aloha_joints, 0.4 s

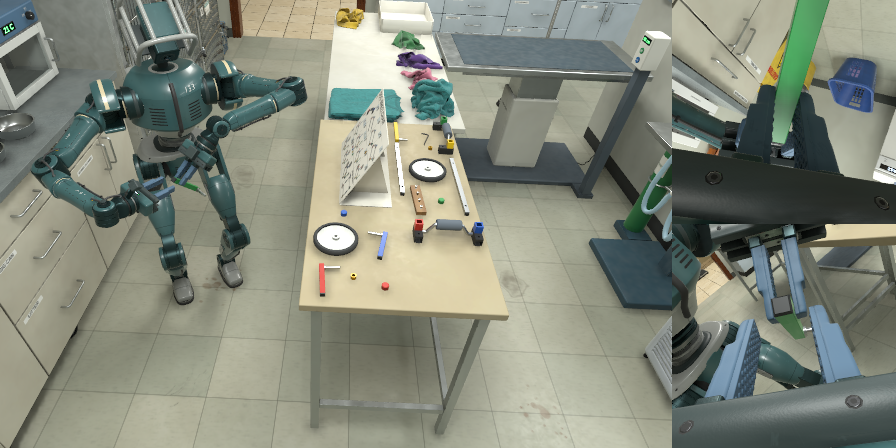R joints 73 42 -73 72 -21 93 -74, 455 -125 1005, -50 86 -12, 85 45 -27, 38. L joints 104 31 -101 114 -90 32 -148, 423 -74 989, 20 -74 -64, 85 45 -26, 15. Torso joints 323. Base. Camera 1717 -229 1882, -66 37 -66, 47 88 4
[1.815, 0.540, -1.759, 1.997, -1.572, 0.566, -2.582, 0.14, 1.269, 0.739, -1.276, 1.248, -0.358, 1.620, -1.288, 0.35, 0.323, 0.000, 0.000, 0.000]

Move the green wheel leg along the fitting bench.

[1.816, 0.540, -1.759, 1.996, -1.571, 0.567, -2.582, 0.00, 1.252, 0.742, -1.276, 1.329, -0.372, 1.546, -1.273, 0.35, 0.323, 0.000, 0.000, 0.000]
